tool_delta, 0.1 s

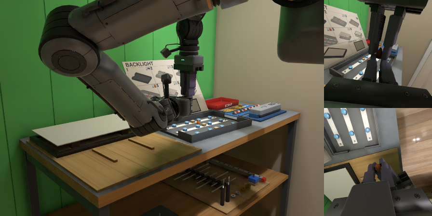R 87 159 940, 0 100 0, 62 0 -78, 18. L 85 186 935, 44 0 90, 90 0 -44, 12. Base. Camera 342, 0 22 97, 100 0 0

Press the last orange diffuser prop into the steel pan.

R500500500500500500482 L500500500500500500488
